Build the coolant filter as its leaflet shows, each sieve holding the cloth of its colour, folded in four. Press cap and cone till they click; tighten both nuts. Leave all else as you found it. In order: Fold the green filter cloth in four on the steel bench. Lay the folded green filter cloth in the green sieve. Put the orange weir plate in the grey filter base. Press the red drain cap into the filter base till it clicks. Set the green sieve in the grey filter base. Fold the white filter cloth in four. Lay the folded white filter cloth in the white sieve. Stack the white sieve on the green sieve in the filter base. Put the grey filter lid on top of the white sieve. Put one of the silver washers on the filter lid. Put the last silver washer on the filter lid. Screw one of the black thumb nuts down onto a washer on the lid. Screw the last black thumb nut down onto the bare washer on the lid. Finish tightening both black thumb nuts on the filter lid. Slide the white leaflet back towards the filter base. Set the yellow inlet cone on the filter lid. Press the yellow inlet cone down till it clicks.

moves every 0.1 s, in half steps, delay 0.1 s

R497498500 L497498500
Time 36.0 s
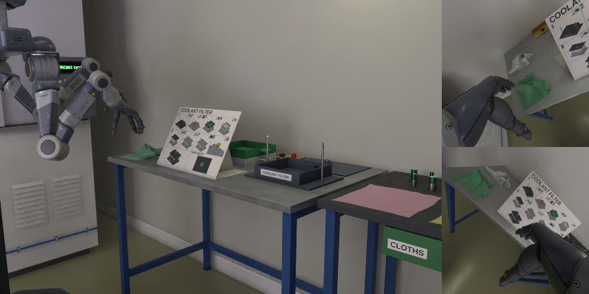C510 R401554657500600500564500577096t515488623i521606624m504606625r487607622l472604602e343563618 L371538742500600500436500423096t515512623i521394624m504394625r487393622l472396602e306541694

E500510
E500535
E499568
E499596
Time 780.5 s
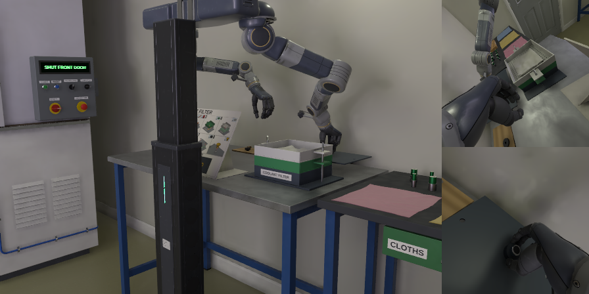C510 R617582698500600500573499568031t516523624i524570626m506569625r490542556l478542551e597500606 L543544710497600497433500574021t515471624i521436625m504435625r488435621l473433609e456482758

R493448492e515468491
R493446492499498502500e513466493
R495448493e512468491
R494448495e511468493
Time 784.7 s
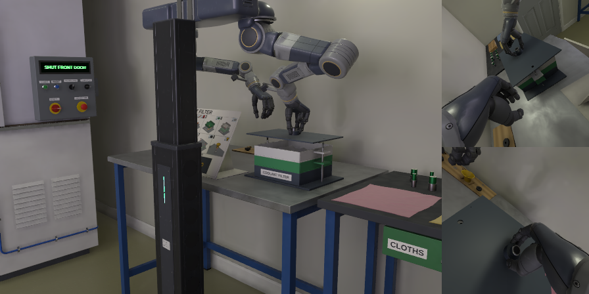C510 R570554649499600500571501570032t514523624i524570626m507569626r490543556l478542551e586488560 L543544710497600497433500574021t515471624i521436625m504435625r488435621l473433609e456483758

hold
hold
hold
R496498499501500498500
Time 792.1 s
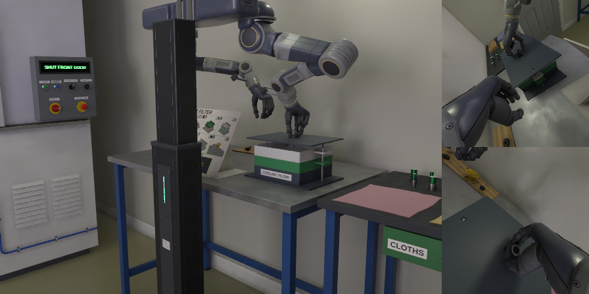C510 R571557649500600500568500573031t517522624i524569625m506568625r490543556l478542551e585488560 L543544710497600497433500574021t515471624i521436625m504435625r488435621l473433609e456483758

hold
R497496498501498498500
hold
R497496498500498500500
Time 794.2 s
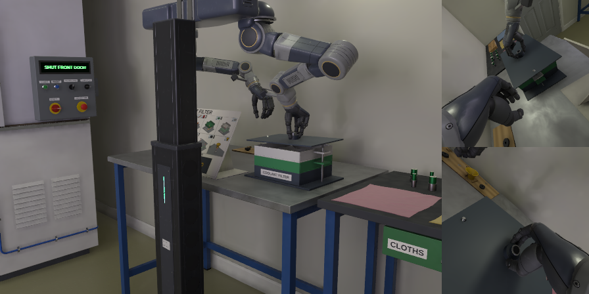C510 R570558649501600499569500573031t516522624i524569625m506568625r490543556l478542551e585489561 L543544710497600497433500574021t515471624i521436625m504435625r488435621l473433609e456483758

R497496498
hold
R497498498500500500500
hold
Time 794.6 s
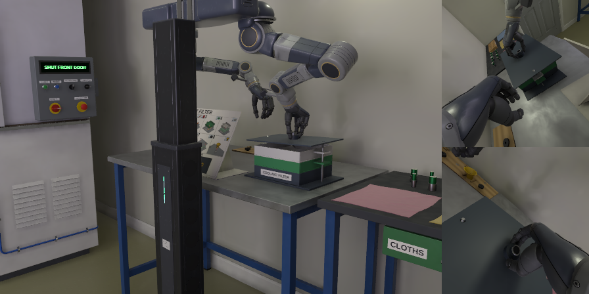C510 R570558649501600499570500572031t516522624i524569625m506568625r490543556l478542551e585490561 L543544710497600497433500574021t515471624i521436625m504435625r488435621l473433609e456483758

R498498499
hold
hold
R496498499501502498500
R496502499501504498500
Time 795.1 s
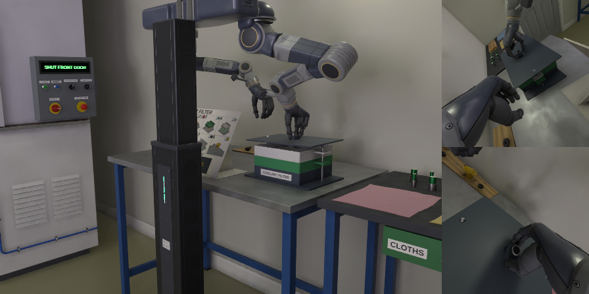C510 R570559649500600499570500571031t515522624i524569625m506568625r490543556l478542551e585490561 L543544710497600497433500574021t515471624i521436625m504435625r488435621l473433609e456483758

R497502500502502501500
R498504499
R498504499
R497504498
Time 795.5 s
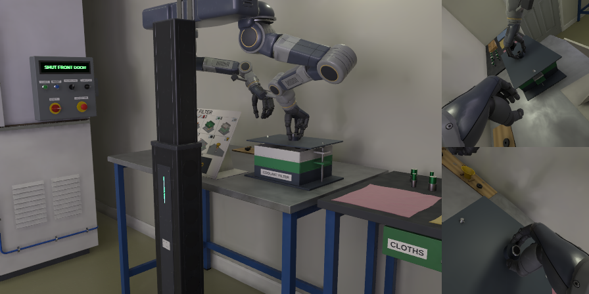C510 R570560649500600500571500570031t514522624i524569625m506568625r490543556l478542551e585492561 L543544710497600497433500574021t515471624i521436625m504435625r488435621l473433609e456483758

R496506499
R497506500
R497504500t501530490m499484494
R497502498
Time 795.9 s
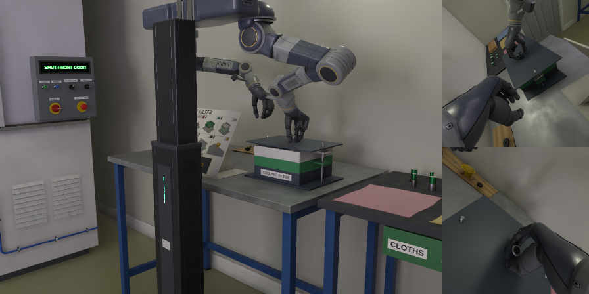C510 R570562649500600500571500570031t514522624i524569625m506568625r490543556l478542551e584493561 L543544710497600497433500574021t515471624i521436625m504435625r488435621l473433609e456483758

R497502498
R498504499
hold
hold
R498502499
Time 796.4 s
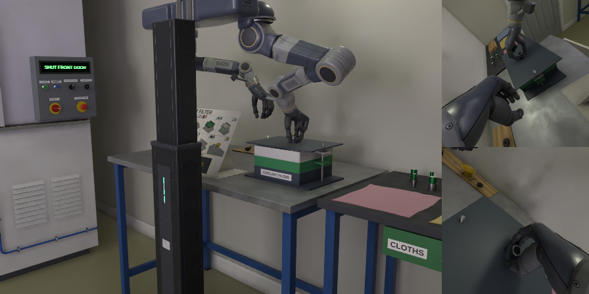C510 R570562649500600500571500570031t514522624i524569625m505568625r490543556l478542551e584493561 L543544710497600497433500574021t515471624i521436625m504435625r488435621l473433609e456483758

R498500499
hold
R498500499498502499500
R498500499498504499500
R498500499500504500500
hold
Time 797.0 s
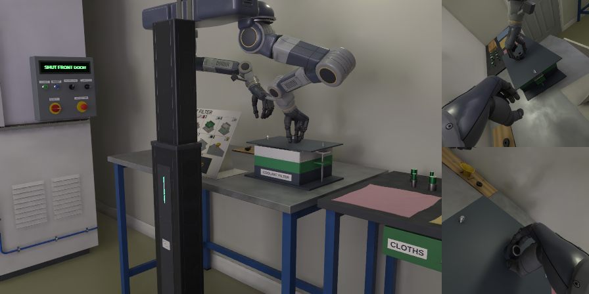C510 R570562650501600499572500569031t514522624i524569625m505568625r490543556l478542551e584494561 L543544710497600497433500574021t515471624i521436625m504435625r488435621l473433609e456483758

R498500499500502500500
R498500499500502500500
R498500499500502500500t503531490m500484493
hold
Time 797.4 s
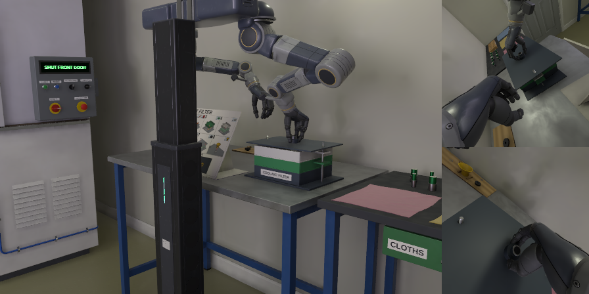C510 R570562650500600500573500568031t513522624i524569625m505568625r490543556l478542551e584495561 L543544710497600497433500574021t515471624i521436625m504435625r488435621l473433609e456483758

R500502497
R500504497
R498506499
hold
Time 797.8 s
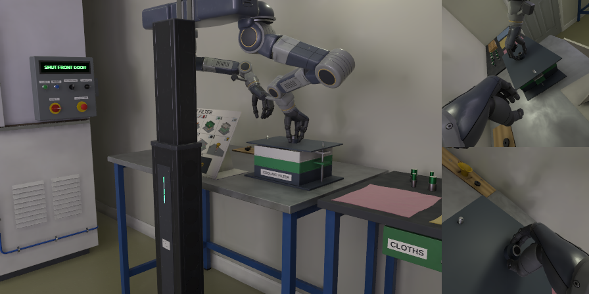C510 R570562650501600500574500568031t513522624i524569625m505568625r490543556l478542551e584495561 L542544710497600497433500574021t515471624i521436625m504435625r488435621l473433609e456483758

hold
R500504497t505531490
R500502497
R498500499
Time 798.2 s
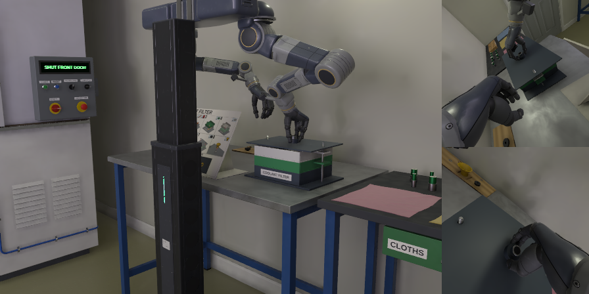C510 R570562650500600500574500568031t514522624i524569625m506568625r490543556l478542551e584495561 L543544710497600497433500574021t515471624i521436625m504435625r488435621l473433609e456483758

R498500499500502500500
hold
hold
R498500499500502500500
hold
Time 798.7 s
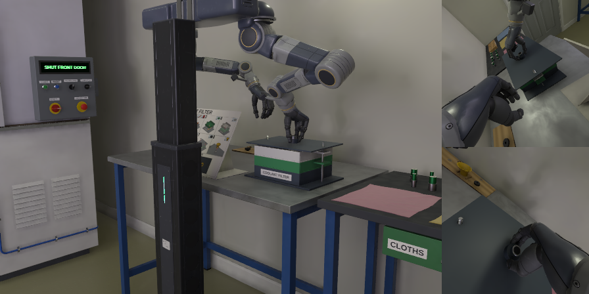C510 R570562650500600500574500567031t514522624i524569625m506568625r490543556l478542551e583496561 L543544710497600497433500574021t515471624i521436625m504435625r488435621l473433609e456483758

hold
R498500499501502498500
hold
R498500499500502500500
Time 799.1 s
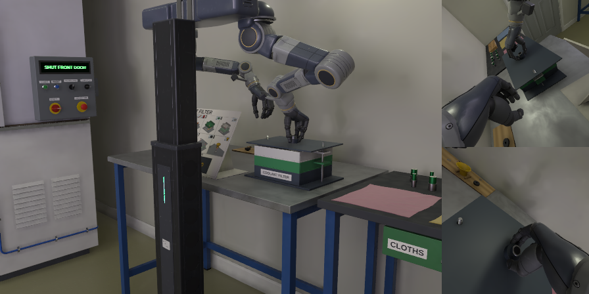C510 R570562650501600500575500566031t514522624i524569625m506568625r490543556l478542551e583496561 L543544710497600497433500574021t515471624i521436625m504435625r488435621l473433609e456483758

R498496499t506531490i497485496
hold
hold
hold
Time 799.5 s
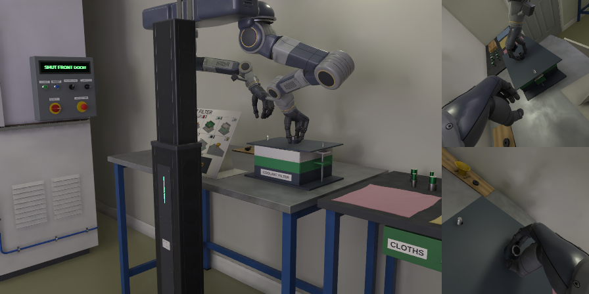C510 R570562649500600500575500566032t514522624i524569625m506568625r490543556l478542551e583496561 L543544710497600497433500574021t515471624i521436625m504435625r488435621l473433609e456483758

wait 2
R497498500500500500500
hold
R497496500500498500500
R497496500
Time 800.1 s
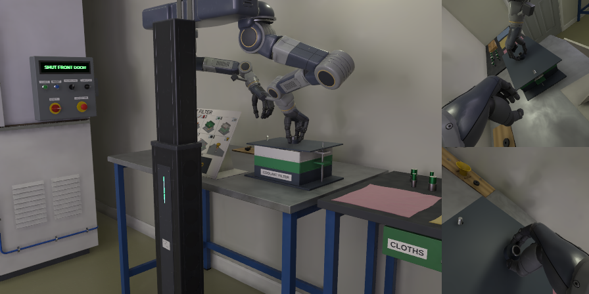C510 R570563650500600500575500567032t514522624i524569625m506568625r490543556l478542551e583496561 L543544710497600497433500574021t515471624i521436625m504435625r488435621l473433609e456483758

hold
R497498500501500498500
R497500500
R498500499500500500500
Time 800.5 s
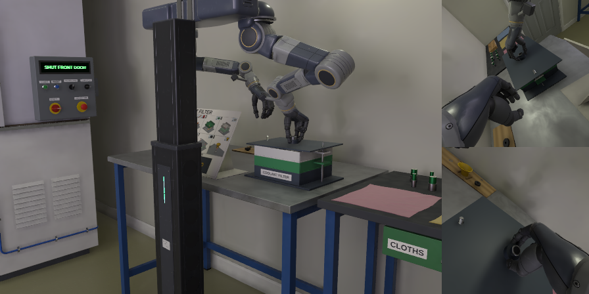C510 R570563650501600500574500568032t515522624i524569625m506568625r490543556l478542551e583496561 L543544710497600497433500574021t515471624i521436625m504435625r488435621l473433609e456483758

R498500499
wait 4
R498500499
hold
R498502499
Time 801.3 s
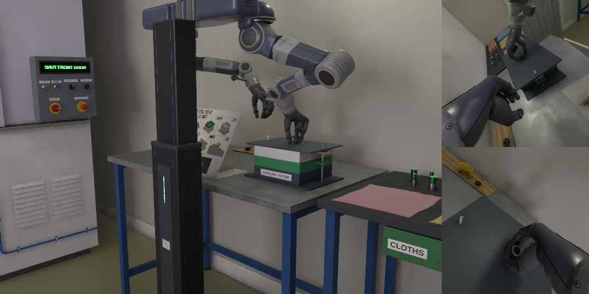C510 R570563650500600500573500568032t515522624i524569625m506568625r490543556l478542551e583496561 L543544710497600497433500574021t515471624i521436625m504435625r488435621l473433609e456483758

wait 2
R498504499t503516496i499492498m500492497
Rt500499500i500499500m500499500
Rt500499500i500502500m500501500
Rt500498500i500503500m500503500
Rt500497500i500504500m500504500
Rt501494500i500508500m500508500r500499502l500499501
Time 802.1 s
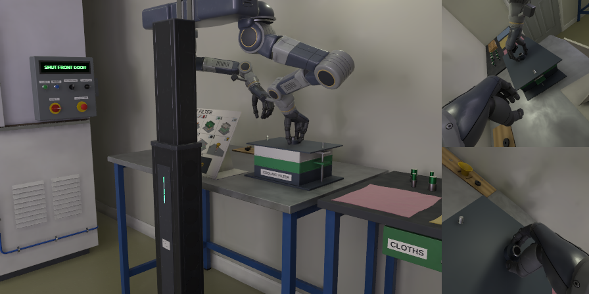C510 R570564650500600500574500568036t514519624i524571625m505570625r490543556l478542551e583496562 L543544710497600497433500574021t515471624i521436625m504435625r488435621l473433609e456483758

Rt501491500i500512500m500509500r500500504l501497503
Rt501492500i500512500m501507500r500497505l501497504
Rt501494500i500509500r500498507l500499504
Rl500500503
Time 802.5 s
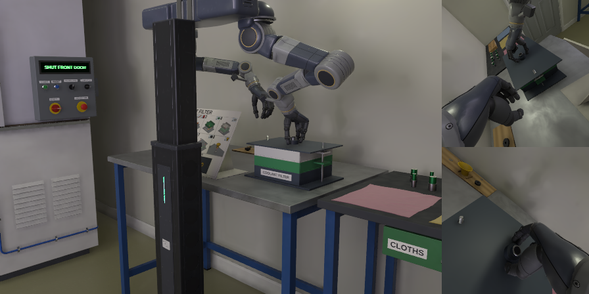C510 R570564650500600500574500568053t515512624i524581625m506579625r490542559l478540553e583496561 L543544710497600497433500574021t515471624i521436625m504435625r488435621l473433609e456483758

Rt500499500r500500504
Rt500501500i500499500r500500502l501499504
Rt500507500i500497500m500498500
Rt501519499i499491500m500493499r500500498l501500500
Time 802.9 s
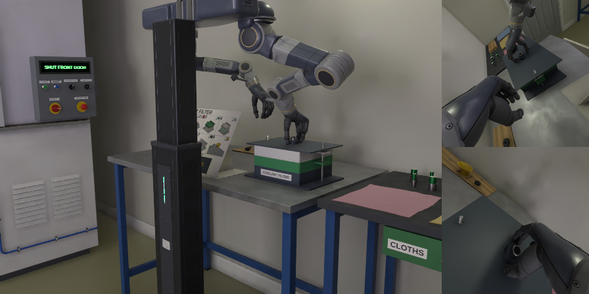C510 R570564650500600500574500568058t515510624i524586625m506580625r490540565l478539557e583496561 L543544710497600497433500574021t515471624i521436625m504435625r488435621l473433609e456483758

Rt502530495i499486499m500487497r500500497l501500497
Ri499487498e492508497
Rt501516497i500491499m500491499r500500497l501501497e469528481
Rt500510498i500499500m500494500r500500497e447544471
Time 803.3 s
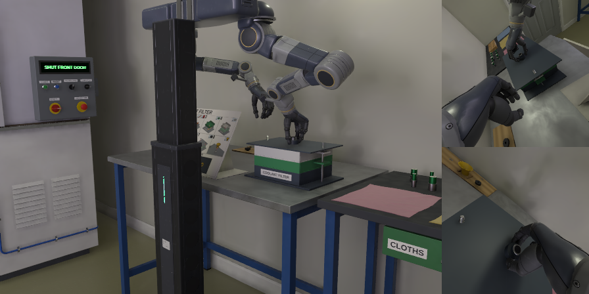C510 R570564649500600500574500568034t516524624i523574625m506572624r490540563l479539556e582497561 L542544710497600497433500574021t515471624i521436625m504435625r488435621l473433609e456483758

Rt499506499i500501501m500496500l500501498e434550471
Rt499504500i500503501m500497500r500501497l500500498e431548474
Rt499503500m500498500l500501498e429546480
Rt499501500m500499500l500501499e430546486
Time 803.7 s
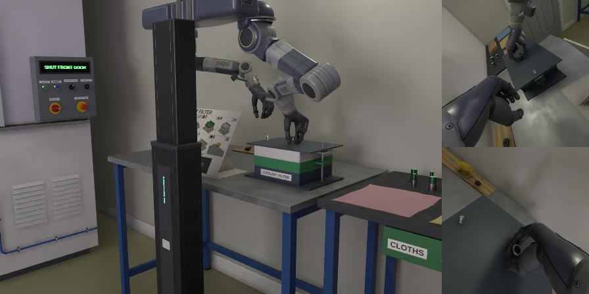C510 R570564650500600500574500568035t516523624i523574625m507571625r490540560l479540554e569506555 L543544710497600497433500574021t515471624i521436625m504435625r488435621l473433609e456483758

Rt499500500m499500500r500501500l500500501e433540491
R498490499i500501500r500500502l500499502
R498476499r500500503l500499503e516492502
R500466500t500502500i500499500m501498500r500499503e539480505
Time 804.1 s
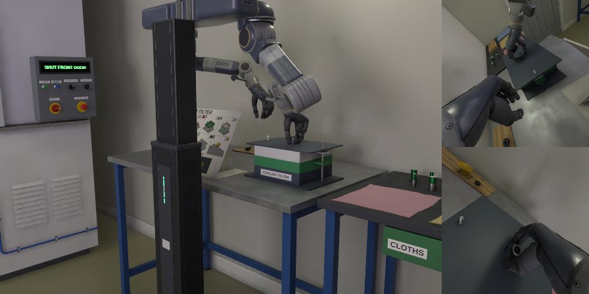C510 R570563650500600500574500567038t515521624i523576626m506572625r490541559l478540554e557514553 L542544710497600497433500574021t515471624i521436625m504435625r488435621l473433609e456483758

R500464500t500497500i500503500m501502500r500500503l501500502e518494506
R497464498t500492500i500504500m501509500r500500502l500500502e499506504
R497466498500498500500r500500502e500504503
R498478499t500494500r500500502l500500502
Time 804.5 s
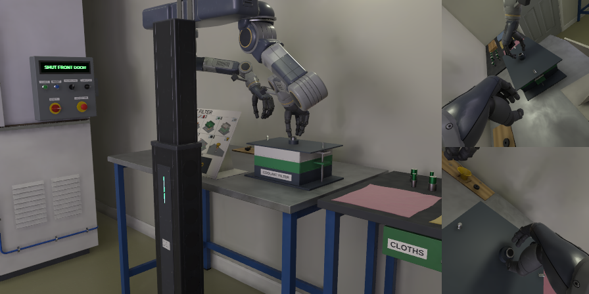C510 R570555650500600500574500568042t515519624i523578626m507574625r490541563l479540556e562512554 L543544710497600497433500574021t515471624i521436625m504435625r488435621l473433609e456483758

R498494499500498500500r500500502
Rr500500502
Rl500500501
hold
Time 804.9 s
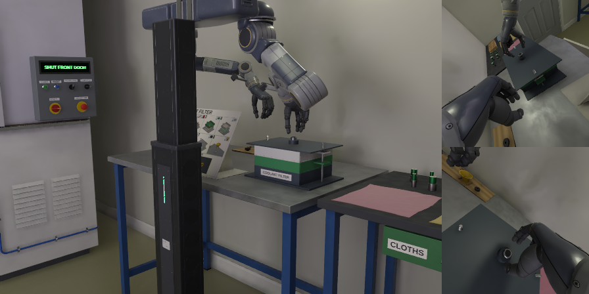C510 R570553650500600500573500569052t515513624i523580626m507580625r490541565l478540558e562511554 L543544710497600497433500574021t515471624i521436625m504435625r488435621l473433609e456483758

Lt500502500i500497501m500501499
Lt499511502i499486503m500510492r500506497l500502500
Lt500526502i497472502m501519476r501521482l503515493
Lt500535499i495466498m502521463r502525465l507528476
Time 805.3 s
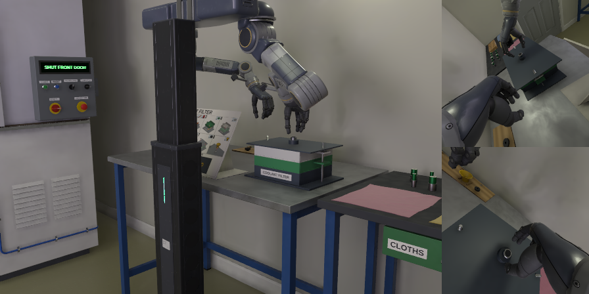C510 R570553650500600500573500569052t515513624i523580626m507580625r490541566l478540559e562511554 L543544710497600497433500574028t515477626i520427628m504441620r487438619l473434609e456483758

Lt501531497i496473496m502511460r503519456l506526458
Li497485496r502505464l503512460
Lm500499488r500500483
Lm500499496r500498493l500499493
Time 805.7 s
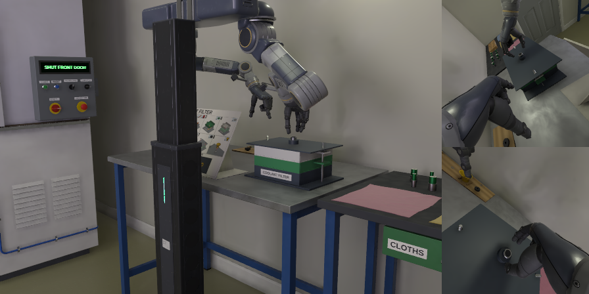C510 R570553650500600500573500569052t515513624i523580626m507580625r490541566l478540559e562511554 L543544710497600497433500574071t515512623i515395624m506457576r490461569l479461563e456483758

Lt500497501i500501500m500500498r500499497l500500497
R502494497500496500500 L500502513500490500500t500487502i500509502l500500498
R508488496500488500500e523468490 L501506534501476498500t500484500i500511501r500500498
R512484497500484500500e534450486 L502510550501468498500i500515496
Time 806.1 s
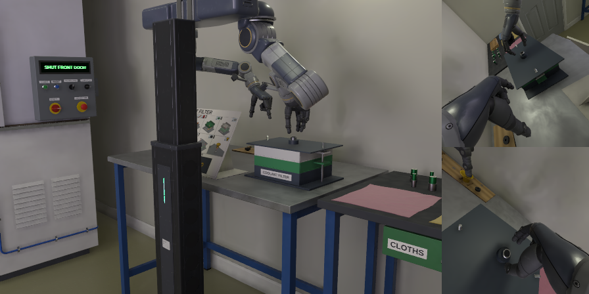C510 R571552649500600500570500572052t515513624i523580626m507580625r490541566l478540559e564508552 L543545714498600497427500568057t515501625i515402625m506457574r490460567l479461560e454483757

R514482495500484500500e534444486 L502510552503466500500t500492495i500512493
R514482495500484500500e527446485 L503510551503466500500t500491489i500514484
R514482495500484500500e520452488 L503510551503466500500t500489484i501512486
R514484495500484500500 L503510551501464498500t500490486i501510490
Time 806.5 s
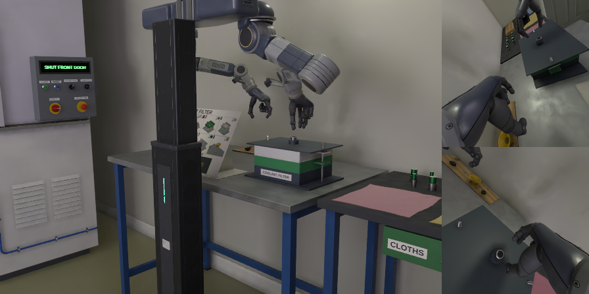C510 R575548649500600499560500580052t515513624i523580626m507580625r490541566l478540559e570497549 L544548726498600498412499547034t516488614i516422611m506457574r490460566l478461560e449481757

R514484495500484500500 L503510551501464498500t501489492i502510497
R514482495501484498500 L503510551503466500500t501490497i501505499
R514482495503484500500 L502510552504466498500t501496499i501505500e494488501
R514482495502484501500 L503510551504466498500t500499500e496486502
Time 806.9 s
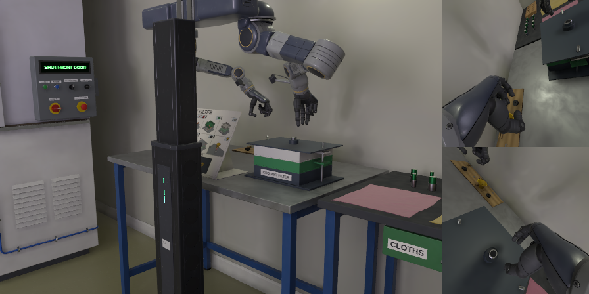C510 R578545648500600500551500586052t515513624i523580626m507580625r490541566l478540559e572489547 L545550736499600499403500525019t517477606i517430607m506457574r490460566l478461560e447480757

R515482497500484500500 L503510551503466500500e499492502
R514484498500482500500 L504516554503466500500t500499500e503504500
R514486498500482500500 L503528558500466500500i500503499e506510499
R514488498500480500500 L503534561500466500500t501493498i501508497m500500498r500500498l500499498
